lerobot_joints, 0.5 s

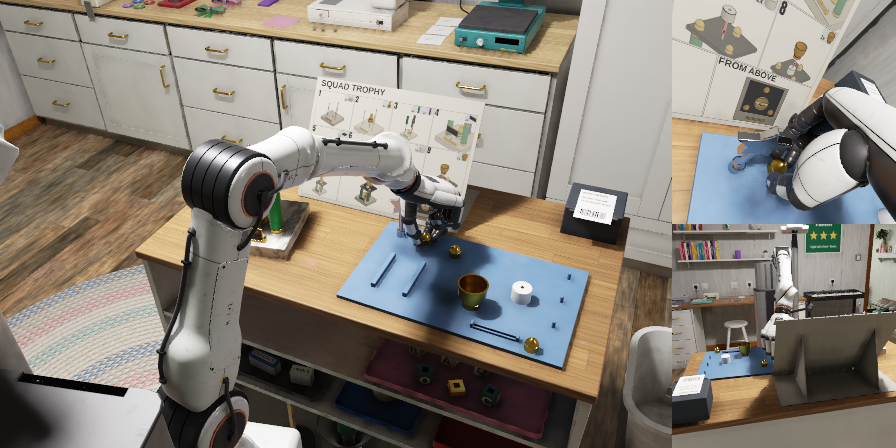R joints 24 17 101 -34 34 30, 650 -286 812, 0 0 -100, 72 -69 0, 16, tips 22 47 177, 33 85 178, 9 83 178, -14 57 92, -31 56 83. Torso joints 308. Base. Camera -438 -347 1650, 78 19 -59, 20 -98 -5
{"j1.pos": 23.6, "j2.pos": 16.8, "j3.pos": 101.0, "j4.pos": -33.7, "j5.pos": 33.8, "j6.pos": 30.1, "grip.pos": 12, "thumb_x.pos": 21.8, "thumb_y.pos": 47.0, "thumb_z.pos": 176.5, "index_x.pos": 33.4, "index_y.pos": 84.9, "index_z.pos": 178.0, "middle_x.pos": 9.0, "middle_y.pos": 83.4, "middle_z.pos": 178.0, "ring_x.pos": -14.1, "ring_y.pos": 57.3, "ring_z.pos": 92.1, "little_x.pos": -30.6, "little_y.pos": 56.0, "little_z.pos": 82.9, "t1.pos": 308.0, "forward.pos": 0.0, "left.pos": 0.0, "turn_left.pos": 0.0}

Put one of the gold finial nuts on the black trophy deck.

{"j1.pos": 23.8, "j2.pos": 15.1, "j3.pos": 99.0, "j4.pos": -31.1, "j5.pos": 37.2, "j6.pos": 24.5, "grip.pos": 0, "thumb_x.pos": 23.7, "thumb_y.pos": 71.3, "thumb_z.pos": 167.9, "index_x.pos": 31.5, "index_y.pos": 72.9, "index_z.pos": 173.6, "middle_x.pos": 7.9, "middle_y.pos": 71.5, "middle_z.pos": 172.5, "ring_x.pos": -14.0, "ring_y.pos": 58.2, "ring_z.pos": 84.3, "little_x.pos": -29.5, "little_y.pos": 57.8, "little_z.pos": 76.4, "t1.pos": 308.1, "forward.pos": -0.2, "left.pos": 0.0, "turn_left.pos": 0.0}
